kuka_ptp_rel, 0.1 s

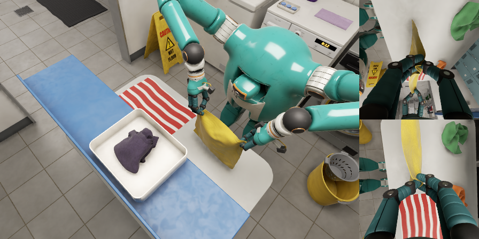R joints 140 69 -108 123 119 -48 72, 399 -57 1077, 14 38 -91, 99 -5 13, 0, tips 0 -4 144, 12 3 146, -12 3 147. L joints 158 80 -135 125 -50 47 51, 397 154 1077, 14 -37 -92, 99 6 13, 0, tips 0 5 146, 12 1 146, -12 -5 147. Torso joints 460. Base. Camera 846 239 1809, -41 -37 -83, -70 72 2

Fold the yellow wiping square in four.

R: PTP_REL {A1 -0.63, A2 -0.40, A3 -0.03, A4 -1.15, A5 -0.03, A6 0.02, A7 -0.91}
L: PTP_REL {A1 -1.94, A2 -0.15, A3 1.83, A4 -1.01, A5 -0.60, A6 0.40, A7 0.09}
